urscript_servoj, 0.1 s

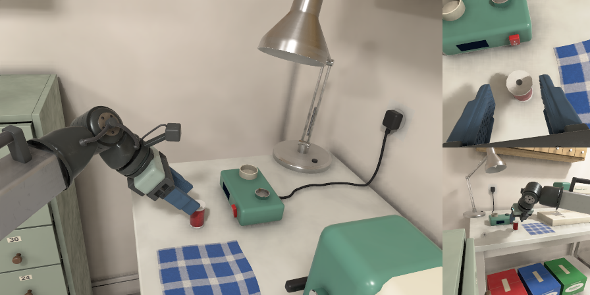R joints -6 96 132 170 -35 -68 -125, 953 -29 931, 50 -49 -71, -70 -71 0, 52. Camera 506 -312 1336, 79 39 -48, 48 -88 8
servoj([-0.0987, 1.6790, 0.132, 0.170, -0.6185, -1.1919, -2.1792])
rq_move(115)

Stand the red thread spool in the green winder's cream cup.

servoj([-0.0842, 1.6578, 0.135, 0.173, -0.6173, -1.1653, -2.1785])
rq_move(126)
